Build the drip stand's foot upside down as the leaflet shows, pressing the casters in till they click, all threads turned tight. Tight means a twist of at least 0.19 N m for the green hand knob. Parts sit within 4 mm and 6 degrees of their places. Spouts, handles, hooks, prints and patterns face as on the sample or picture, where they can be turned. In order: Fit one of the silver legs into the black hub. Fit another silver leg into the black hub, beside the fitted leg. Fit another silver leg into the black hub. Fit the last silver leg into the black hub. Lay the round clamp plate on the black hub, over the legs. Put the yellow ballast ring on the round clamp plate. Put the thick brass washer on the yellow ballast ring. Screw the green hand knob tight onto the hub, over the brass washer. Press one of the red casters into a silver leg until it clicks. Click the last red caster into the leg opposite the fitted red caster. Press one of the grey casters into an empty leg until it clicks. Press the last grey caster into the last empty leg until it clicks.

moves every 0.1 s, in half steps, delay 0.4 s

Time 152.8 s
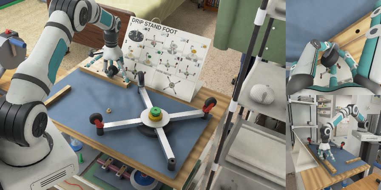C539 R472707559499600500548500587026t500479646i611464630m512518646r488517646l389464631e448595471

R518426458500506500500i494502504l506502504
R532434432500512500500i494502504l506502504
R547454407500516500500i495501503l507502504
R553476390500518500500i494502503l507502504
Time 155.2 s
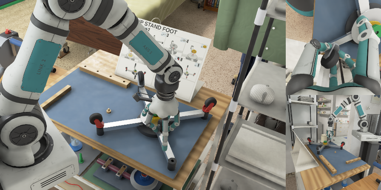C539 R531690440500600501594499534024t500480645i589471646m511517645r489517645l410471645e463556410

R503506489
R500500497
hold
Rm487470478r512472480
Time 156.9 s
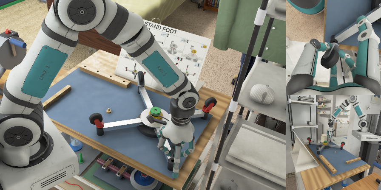C539 R538696426500600500597500526024t500480645i589471646m511517645r489517645l410471645e470559407

R499508499
R499504499m489470478r510472481
R499504499
R499508499
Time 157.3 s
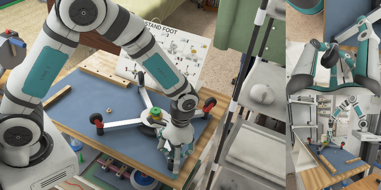C539 R538698426500600501597500526024t500480645i589471646m511517645r489517645l410471645e471560407

R501510499501498501500
R501510499
R501510499
R500510500
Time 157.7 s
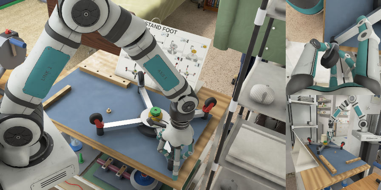C539 R538699426500600501597499526024t500480645i589471646m511517645r489516645l410471645e472560408

R500508500
R499508499r509472482
R499512499
R499516499
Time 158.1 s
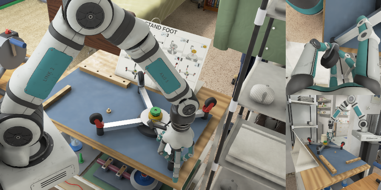C539 R538702426499600502596500527024t500479645i589471646m511516645r489516645l410471645e474562408

R497522500m490470479
R497526500m482475479r518475479
R499528499500500500500
R499532499
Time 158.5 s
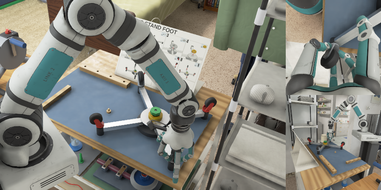C539 R538702426500600502596500527024t500479644i589471646m511516644r489516645l410471645e475562408

R500500500
hold
hold
hold
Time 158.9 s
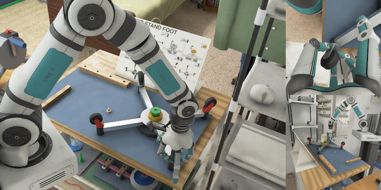C539 R538703426500600502596499527023t500480643i589471646m510517644r491517644l410471645e476563408

hold
hold
R499502499t500520488m490484490r509484490
R499500499t500502499m499498499r501498499
Rt500499500m500501500r500501500
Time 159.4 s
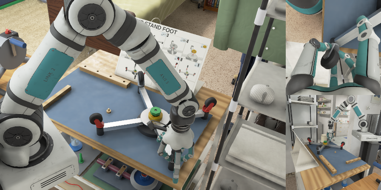C539 R538702427500600502596500527024t500479644i589471646m510517645r490517645l410471645e475562408

R499498499
Rt500500499m500500499r500500499
R497496500m501500500r499500500
R496490498t500498500m502502500r498502500
R497480497t500498500
R499460499
R500440500i503499499m502501500r498501500l497499499
R498422504t500494501i513496493m505505501r494505501l489496494
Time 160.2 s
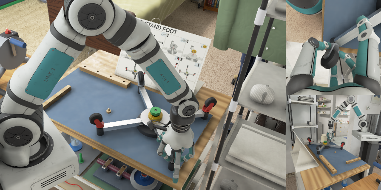C539 R538702427500600502596500527029t500477644i589471646m511519645r489520645l410471645e474562408

R495414510t500492502i516495490m506507501r493507501l487496492
R492412521i516495489m506506501r494506501l487496492
R489416532t500495502i513496490m504504501r496504501l488496491
R486432538i509497493l491497493
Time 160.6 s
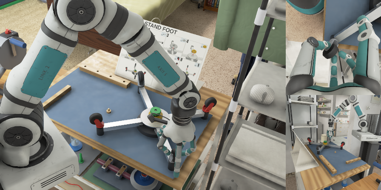C539 R538688427500600502596499527038t500472645i595469642m515523645r485523645l405469642e467557406

R487452539i506498495l493498494
R489480535
R491500528l497499497
R495512518
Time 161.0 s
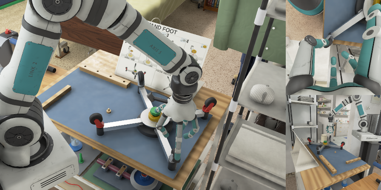C539 R536672434500600502596499527052t500466647i611464631m520528646r481528646l391465632e457553405

R497514508
hold
hold
R499498499
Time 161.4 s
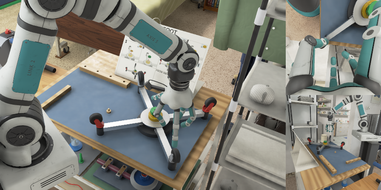C539 R534672440500600501596500527052t500466647i613464629m520528646r480528646l388464629e456553407

hold
R499500499
hold
hold
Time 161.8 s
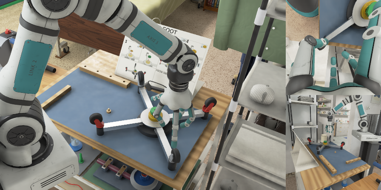C539 R534673440500600502596500527052t500466647i613464629m520528646r480528646l387463629e456553407

hold
hold
hold
hold
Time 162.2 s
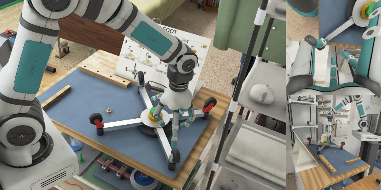C539 R534673440500600502596500527052t500466647i613464629m520528646r480528646l387463629e456553407

hold
hold
hold
hold
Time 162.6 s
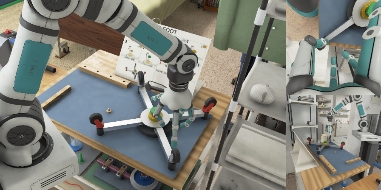C539 R534673440500600502596500527052t500466647i613464629m520528646r480528646l387463629e456553407

done
